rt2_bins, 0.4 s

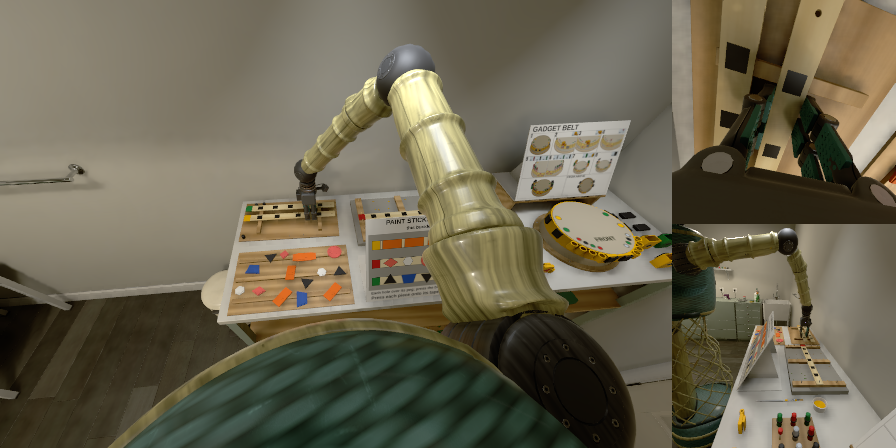R 818 -266 32, 0 0 -100, -92 38 0, 31. Base. Head -27 50. Camera 119 -36 818, 58 -29 -76, -45 -89 0

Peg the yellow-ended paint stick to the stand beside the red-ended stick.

0 128 127 149 128 128 128 205 128 128 128 128 128
